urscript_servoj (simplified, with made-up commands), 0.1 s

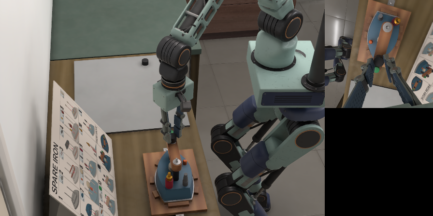R joints -39 27 8 98 -4 55 -78, 377 358 949, -1 0 -100, 80 60 0, 25. Torso joints 320. Base. Camera 420 1418 1988, -1 -75 -66, -100 1 1
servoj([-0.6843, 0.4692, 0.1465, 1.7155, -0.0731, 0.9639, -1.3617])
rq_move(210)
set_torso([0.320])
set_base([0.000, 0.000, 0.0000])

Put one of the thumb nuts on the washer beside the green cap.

servoj([-0.6846, 0.4728, 0.1465, 1.7178, -0.0742, 0.9576, -1.3606])
rq_move(233)
